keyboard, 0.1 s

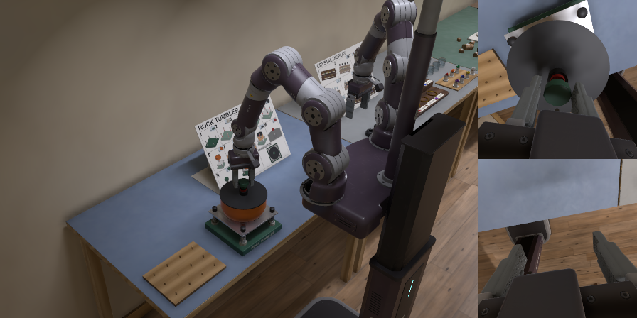R 459 913 1643, 0 100 -1, 70 0 72, 94. L 18 1002 1300, 0 100 0, 97 0 22, 44. Base. Camera 1219, 0 57 82, 100 0 0

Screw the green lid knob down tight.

L> q12
